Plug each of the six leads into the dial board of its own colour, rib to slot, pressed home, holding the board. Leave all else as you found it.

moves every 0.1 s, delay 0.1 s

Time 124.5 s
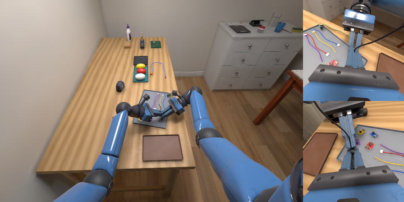C546 R514667383420553471466501594011e555625321 L514661383580551531536500407001e453639286

R499500500500500500518
hold
R500499500
hold
hold
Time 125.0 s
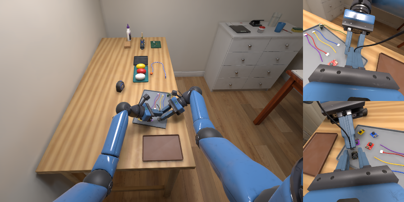C546 R514667383420553471466501594029e555625321 L514661383580551531536500407001e453639286

hold
R500501499
R500503499
R501506500 L500501500
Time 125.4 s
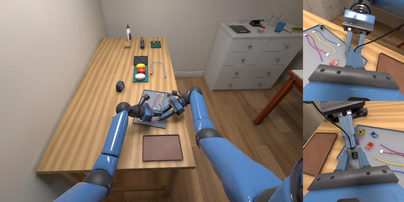C546 R514668383420553471466501594029e555625321 L514661383580551531536500407001e453639286

R501507501500499501500 L499502500
R501508500 L498504500
R501507500 L497508500500500501500
R501505500 L496510499
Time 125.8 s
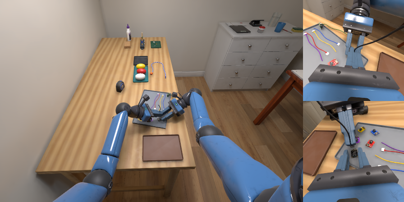C546 R514671383420552470466500594029e555624322 L513663383580551531536500407001e453639286

R500502501 L496510499500500501500
R500501500500499500500 L497509500500500501500
L498506500
R500500500 L499503500
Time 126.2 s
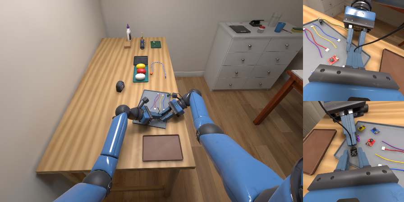C546 R514672383420552470465500594029e555622323 L512667383579552531536500407001e452639286

hold
hold
R500500500500500500471
hold
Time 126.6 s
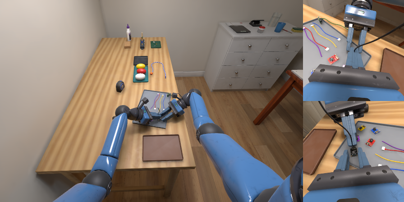C546 R514672383420552470465500594029e555622324 L511667383579552531536500407001e452639286

hold
hold
hold
hold
